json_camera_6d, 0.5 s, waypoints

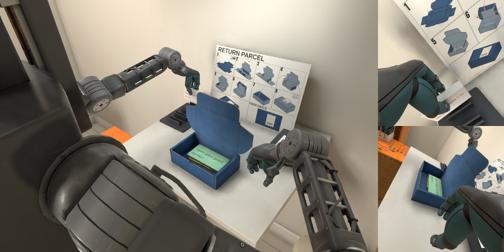R 207 146 779, 5 77 63, -44 -55 71, 41, tips 15 19 124, 21 75 126, 4 75 126, -13 75 122. L 19 -164 1246, 7 81 58, -70 46 -55, 10, tips 16 -31 125, 22 -56 126, 4 -56 124, -13 -54 122. Base. Camera 1525, -8 -81 -58
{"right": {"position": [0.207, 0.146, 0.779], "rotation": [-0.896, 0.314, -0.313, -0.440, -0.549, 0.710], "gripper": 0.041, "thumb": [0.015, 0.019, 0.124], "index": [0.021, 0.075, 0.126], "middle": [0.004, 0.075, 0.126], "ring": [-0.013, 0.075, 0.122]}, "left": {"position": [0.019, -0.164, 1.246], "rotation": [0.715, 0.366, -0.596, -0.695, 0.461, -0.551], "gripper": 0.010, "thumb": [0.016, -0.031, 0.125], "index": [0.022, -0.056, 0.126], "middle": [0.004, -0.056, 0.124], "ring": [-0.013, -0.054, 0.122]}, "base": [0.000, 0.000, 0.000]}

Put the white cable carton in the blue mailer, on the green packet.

{"right": {"position": [0.206, 0.146, 0.778], "rotation": [-0.896, 0.314, -0.312, -0.440, -0.549, 0.711], "gripper": 0.042, "thumb": [0.015, 0.018, 0.124], "index": [0.021, 0.075, 0.126], "middle": [0.004, 0.074, 0.126], "ring": [-0.013, 0.075, 0.122]}, "left": {"position": [-0.100, -0.102, 1.115], "rotation": [0.688, 0.382, -0.617, -0.697, 0.587, -0.412], "gripper": 0.000, "thumb": [0.017, -0.054, 0.117], "index": [0.020, -0.042, 0.120], "middle": [0.004, -0.052, 0.123], "ring": [-0.012, -0.050, 0.120]}, "base": [0.000, 0.000, 0.000]}
